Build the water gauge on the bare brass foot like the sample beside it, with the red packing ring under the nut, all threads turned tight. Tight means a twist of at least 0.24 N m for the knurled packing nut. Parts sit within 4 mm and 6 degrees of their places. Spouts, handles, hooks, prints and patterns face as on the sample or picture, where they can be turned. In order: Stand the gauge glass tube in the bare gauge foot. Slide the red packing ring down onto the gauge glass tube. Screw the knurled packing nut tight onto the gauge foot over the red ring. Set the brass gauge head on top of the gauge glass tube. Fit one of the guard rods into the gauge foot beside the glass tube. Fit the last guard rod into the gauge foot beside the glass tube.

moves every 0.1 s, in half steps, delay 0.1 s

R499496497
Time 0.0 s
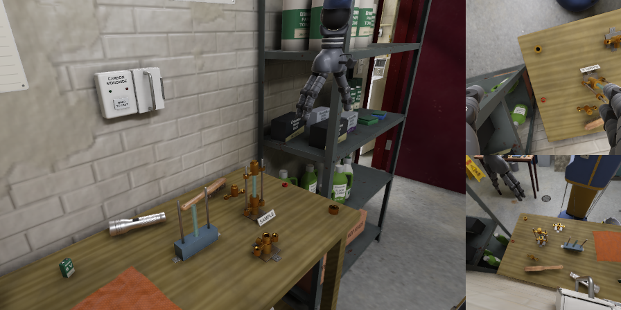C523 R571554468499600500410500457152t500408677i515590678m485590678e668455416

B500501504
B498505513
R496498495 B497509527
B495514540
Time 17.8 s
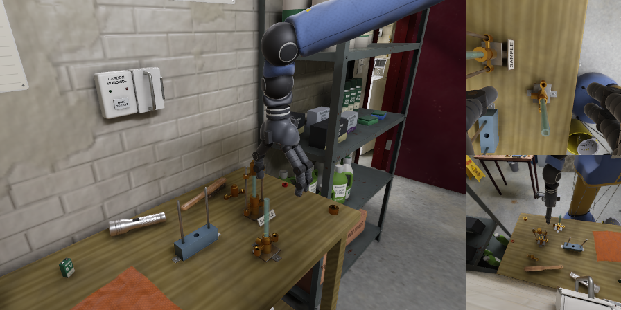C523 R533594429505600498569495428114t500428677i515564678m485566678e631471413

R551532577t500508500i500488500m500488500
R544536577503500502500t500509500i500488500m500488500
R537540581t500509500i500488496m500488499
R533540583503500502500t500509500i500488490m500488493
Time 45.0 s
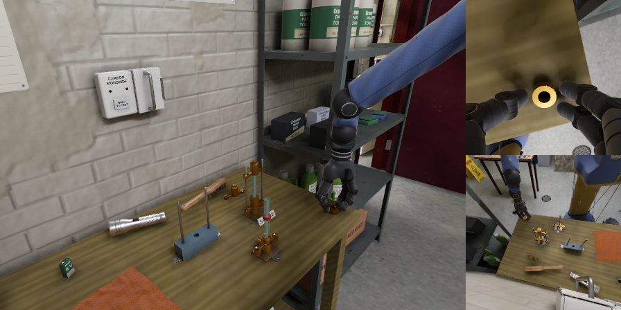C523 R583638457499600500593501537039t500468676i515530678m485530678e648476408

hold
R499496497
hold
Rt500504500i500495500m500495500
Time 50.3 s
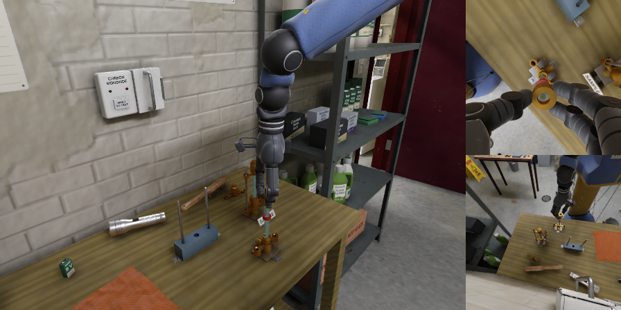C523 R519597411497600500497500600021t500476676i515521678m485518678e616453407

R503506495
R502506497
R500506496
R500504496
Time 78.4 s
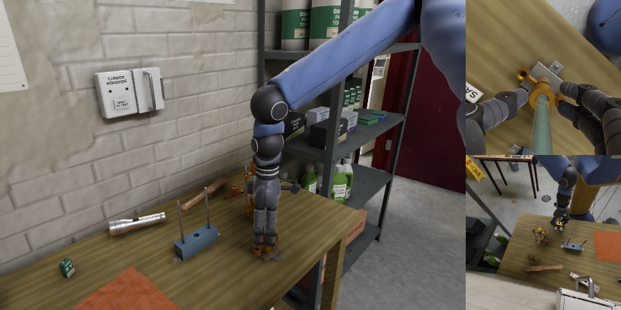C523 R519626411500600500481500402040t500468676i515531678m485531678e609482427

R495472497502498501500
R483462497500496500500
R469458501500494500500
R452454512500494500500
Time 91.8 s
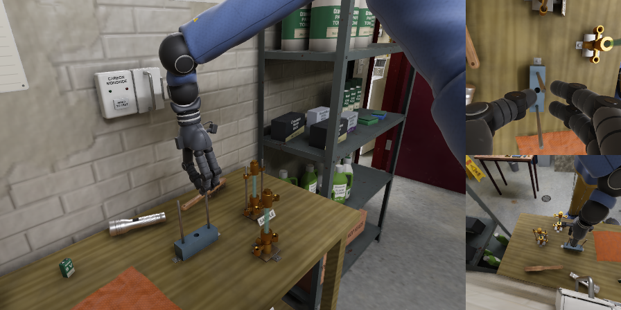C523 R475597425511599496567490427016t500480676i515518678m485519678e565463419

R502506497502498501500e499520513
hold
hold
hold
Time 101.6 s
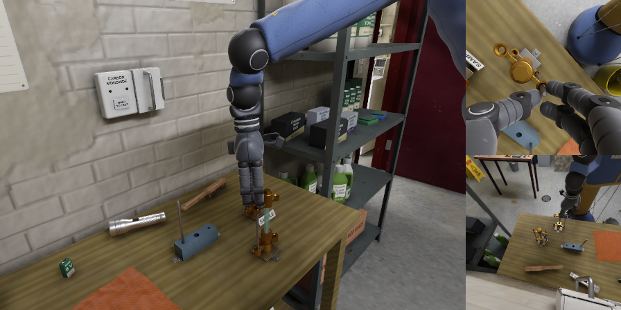C523 R510595404506599488491489401007t500483676i515515678m485509676e605464418

Ri500502500
Rm500504501
hold
hold
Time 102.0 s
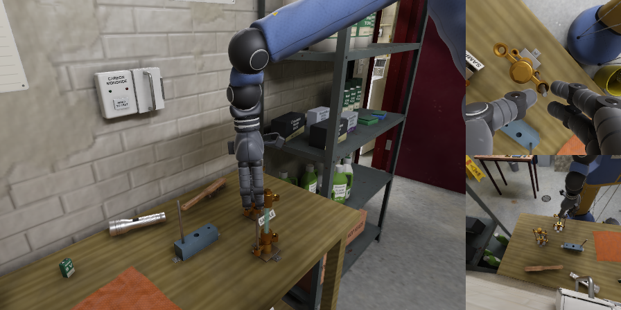C523 R510595404506599488491489401016t500480676i515519678m485517678e605464418

R500482496502494501500
R498470496502490501500
R488462498501486503500
R474462501501482503500
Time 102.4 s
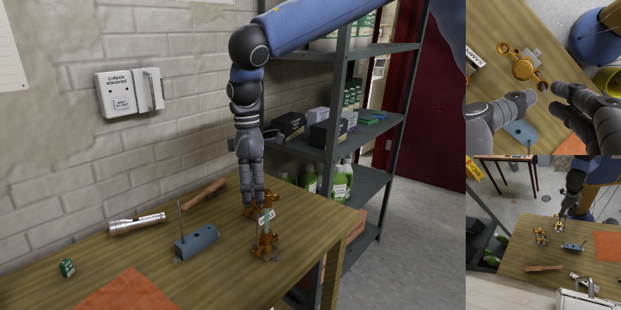C523 R509590404506599489498489401016t500480676i515519678m485518678e605461416

R450464506500476504500
R432470507500470504500
R419480509500468504500
R414488509499466506500
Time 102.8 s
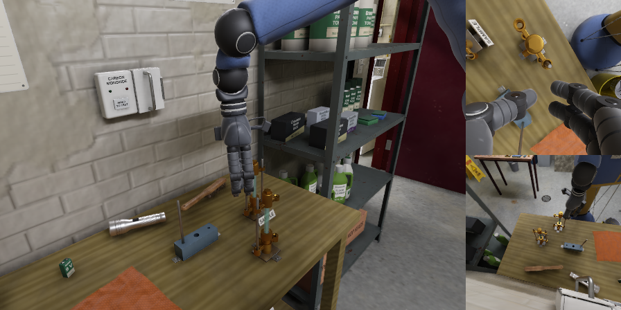C523 R495584407506599490519489402016t500480676i515519678m485518678e592454413

R413496511499466506500
R415502512501466507500e424504505
R414508509500466509500e432532523
R418516511498466508500e432534523
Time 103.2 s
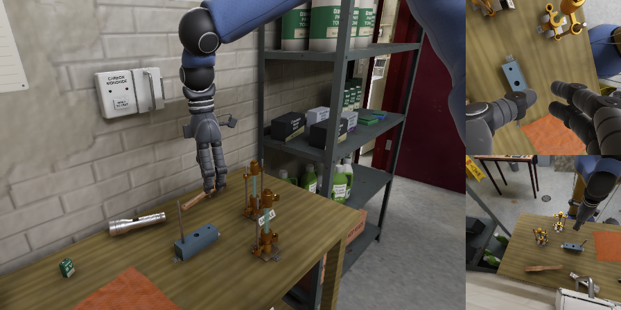C523 R478585409505599491541490409016t500480676i515519678m485518678e575454414

R425524511499468506500e432534519
R437528506499472506500e447544525
R462536502499478506500e466546527
R484542500499480506500e479534520
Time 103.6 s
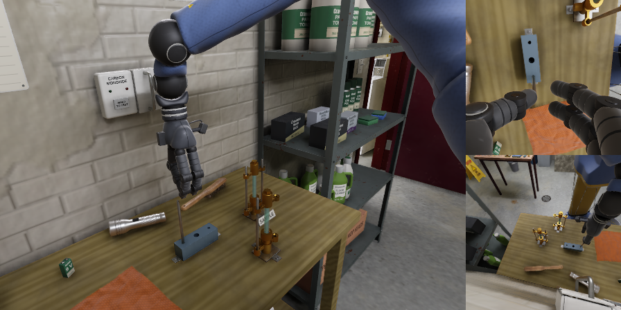C523 R463591412503599490561490421016t500480676i515519678m485518678e562461418

R497536498498484503500e487526515
R501528498499488502500
R499514497501494503500
hold
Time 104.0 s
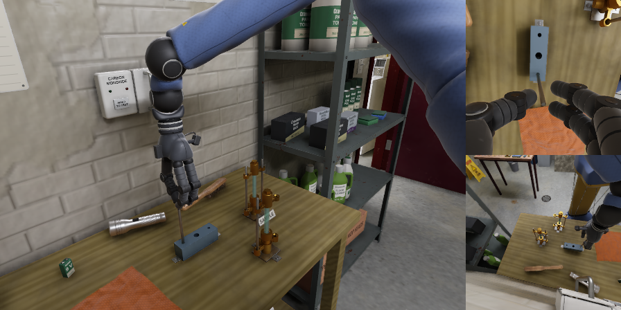C523 R462599412503599489569491428016t500480676i515519678m485518678e560464419

hold
hold
Rt500504500i500496500m500497500
Ri500495500m500496500
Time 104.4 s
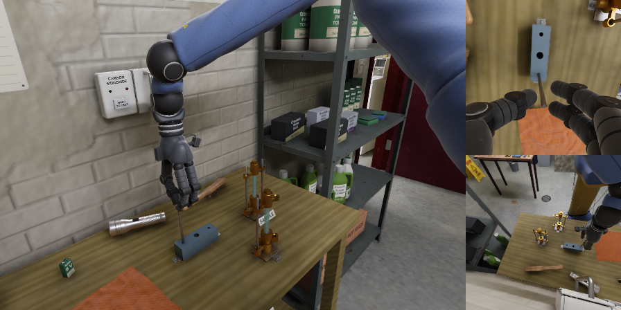C523 R462599412502599490569491428016t500480676i515519678m485518678e560464420

Rt500504500i500495500m500496500
Rt500504500i500495500m500496500
Rt500504500i500495500m500496500
Rt500504500i500495500m500496500
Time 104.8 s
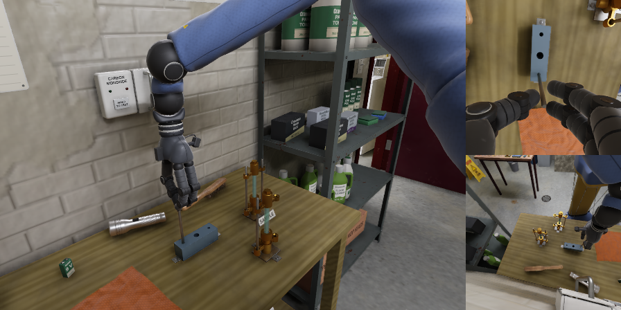C523 R462599412502599489569491428006t500485676i515513678m485514678e560464420

Rt500504500i500495500m500496500
Rt500504500i500496500m500496500
Rt500501499i500498499m500499499
Rt500506497i500496498m500495498
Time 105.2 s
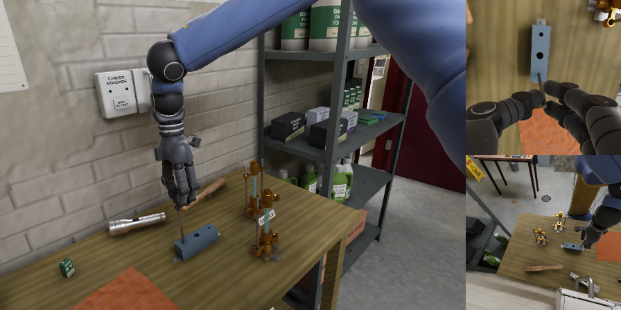C523 R462599412502599489569491428000t500489677i515508678m485511678e560464420

Rt500511495i500492496m500491496
Rt500513494i500492496m500489495
R502494497i500492496m500488495
R502482497
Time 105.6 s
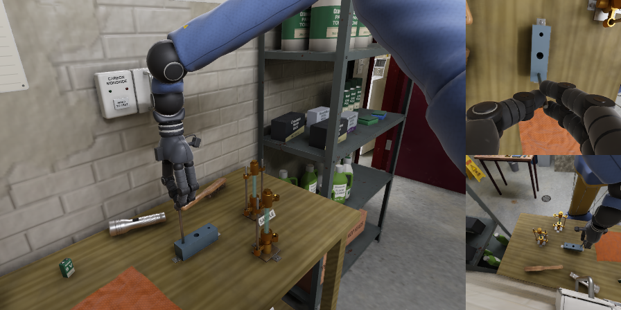C523 R462599412502599489569491428000t500491675i515504676m485511678e561464419

R501464498
R499446497
R500438496
R500444496
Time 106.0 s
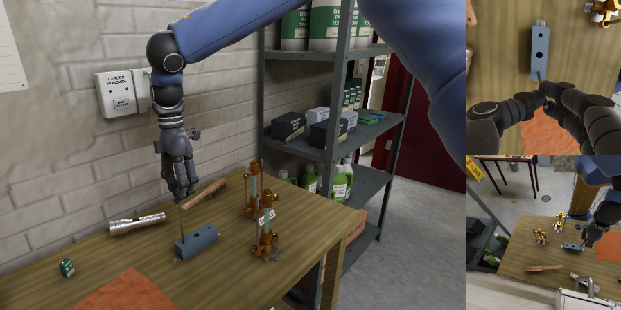C523 R462591412502599490569491428000t500491675i515503676m485510678e563460417

R501460498
R501478498
hold
hold
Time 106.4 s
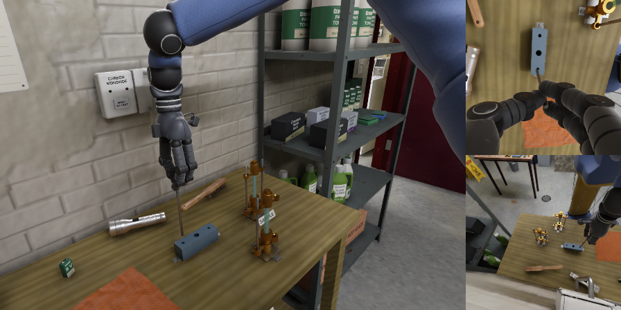C523 R462584412502599489569491428000t500491675i515503676m485510678e564457415

hold
R512492500
R528484504500498500500
R547476510
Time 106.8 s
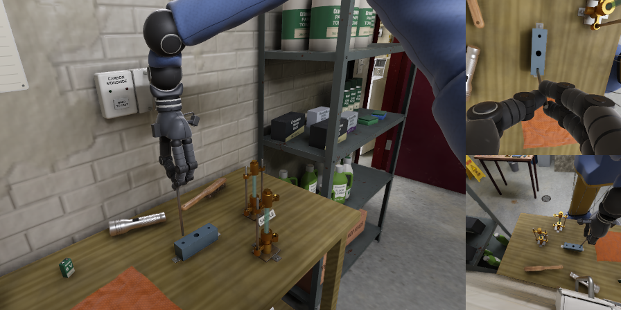C523 R463583412502599489569491428000t500491675i515503676m485510678e567457415

R565470516500496500500
R578462521498496499500e576502504
R586456523498494499500e582502501
R587454524e583500496
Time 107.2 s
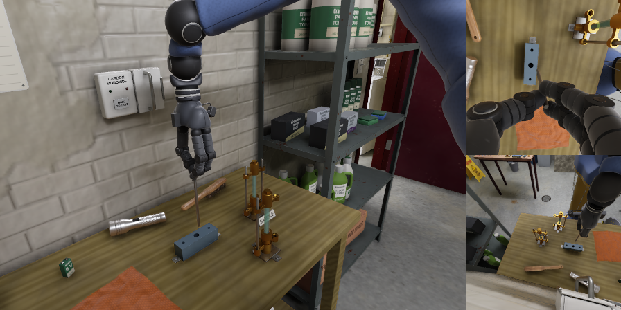C523 R480576418502599489572491431000t500491675i515503676m485510678e585456415

R588452522501496498500e581498491
R589452521499494497500e578500489
R589450518499494497500e577500486
R590448516500494496500e576500483
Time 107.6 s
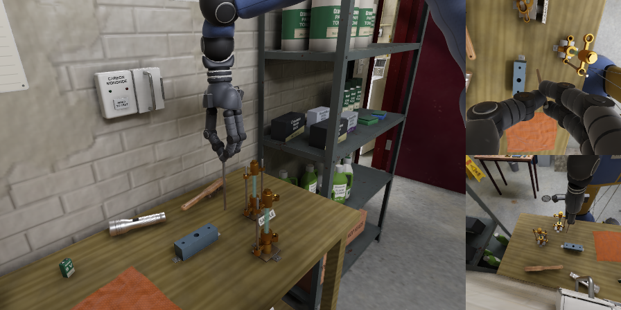C523 R497567422502599488574491433000t500491675i515503676m485510678e604457413

R592448513502494497500e576500479
R589452505499494497500
R586456494499496497500
R573468481500496496500e555476460
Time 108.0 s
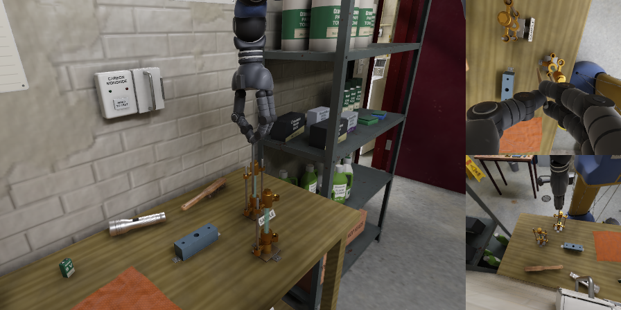C523 R516558424502599488577491437000t500492675i515503676m485510678e623458408

R554480473500496496500t500510496i500494498m500487495e533450445
R531492474e517456454
R514504480501498498500e507478476
R505506491e502492492
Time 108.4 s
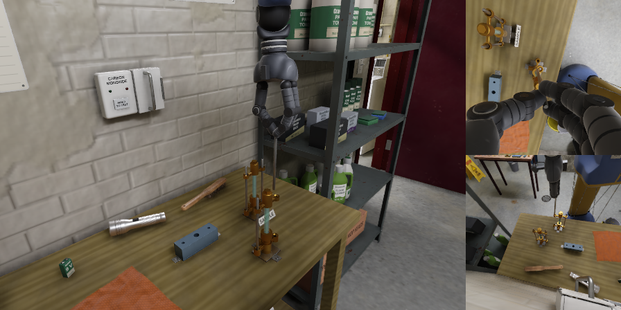C523 R526555420504599488578490438000t500491676i515503676m485510678e628450399

R504500498
hold
hold
hold
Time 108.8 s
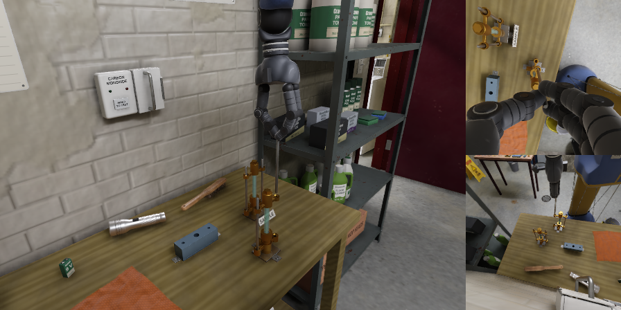C523 R527556420504599488578490439000t500491676i515503676m485510678e628449398

hold
hold
R498496496
hold
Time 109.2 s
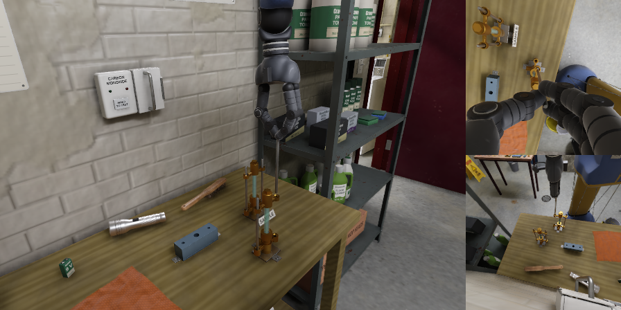C523 R527556420504599488578490439000t500491676i515503676m485510678e628449398

hold
R502498497
hold
R502498497
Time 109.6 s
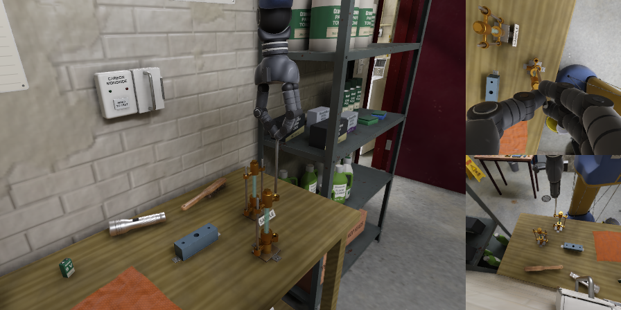C523 R526556420504599488578490439000t500491676i515503676m485510678e628449398

R502500497e498494495
R502504497e497486489
R502504497e495484488
R502504497e497490494
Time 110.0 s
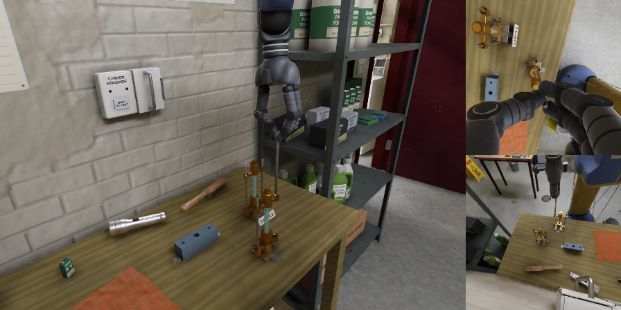C523 R527557420504599488578489439000t500491676i515503676m485510678e627446396

R502506497
R502506497t500511495i500494497m500486494
R502506497
R502506497
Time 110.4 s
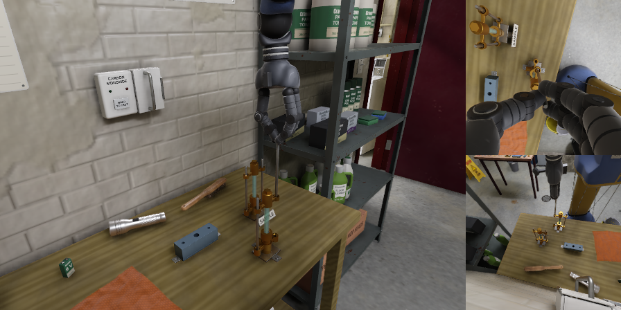C523 R527559420504599488578490439000t500491676i515503676m485510678e627446396

R500506496
R499504497
hold
hold
